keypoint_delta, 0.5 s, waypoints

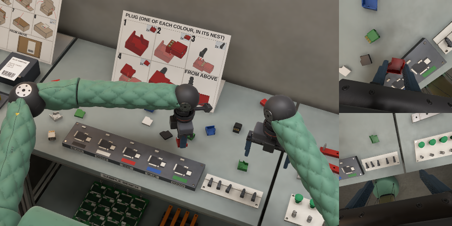R 354 1304 1055, 0 100 0, 93 0 -36, 110. L 108 1450 1241, 0 100 1, 15 1 -99, 35. Base. Camera 1532, 3 73 69, 100 -5 0

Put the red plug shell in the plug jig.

R500500500501500500501499499 L343497488476500512519501484 B500500500
